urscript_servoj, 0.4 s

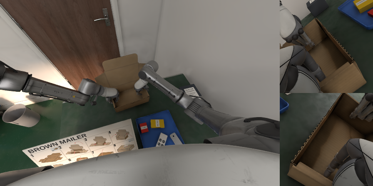R joints 30 19 -37 93 50 -91 -52, 558 -104 31, 5 -28 -96, -17 94 -28, 17, tips 15 27 134, 16 72 135, 7 48 71, -11 45 63. L joints 73 48 -123 104 14 -5 53, 510 108 43, 0 3 -100, -19 98 3, 3, tips 15 -31 134, 19 -52 132, 7 -49 63, -11 -46 60. Torso joints 823. Base. Head -9 57. Camera 122 -10 728, 53 -8 -84, -15 -99 0
servoj([0.5151, 0.3334, -0.6390, 1.6279, 0.8766, -1.5894, -0.9102]) # right
rq_move(213) # right
set_thumb([0.015, 0.027, 0.134]) # right
set_index([0.016, 0.072, 0.135]) # right
set_middle([0.007, 0.048, 0.071]) # right
set_ring([-0.011, 0.045, 0.063]) # right
servoj([1.2729, 0.8462, -2.1395, 1.8126, 0.2469, -0.0820, 0.9244]) # left
rq_move(248) # left
set_thumb([0.015, -0.031, 0.134]) # left
set_index([0.019, -0.052, 0.132]) # left
set_middle([0.007, -0.049, 0.063]) # left
set_ring([-0.011, -0.046, 0.060]) # left
set_torso([0.823])
set_base([0.000, 0.000, 0.0000])
set_head([-0.1505, 1.0011])

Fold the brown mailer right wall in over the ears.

servoj([0.5173, 0.3382, -0.6369, 1.6221, 0.8809, -1.5890, -0.9168]) # right
rq_move(255) # right
set_thumb([0.018, 0.061, 0.123]) # right
set_index([0.021, 0.041, 0.123]) # right
set_middle([0.007, 0.047, 0.074]) # right
set_ring([-0.011, 0.044, 0.066]) # right
servoj([1.2453, 0.8427, -2.1248, 1.7903, 0.2423, -0.0667, 0.9161]) # left
rq_move(254) # left
set_thumb([0.017, -0.051, 0.128]) # left
set_index([0.020, -0.045, 0.129]) # left
set_middle([0.007, -0.049, 0.068]) # left
set_ring([-0.011, -0.046, 0.061]) # left
set_torso([0.822])
set_base([0.000, 0.000, 0.0001])
set_head([-0.1523, 1.0005])
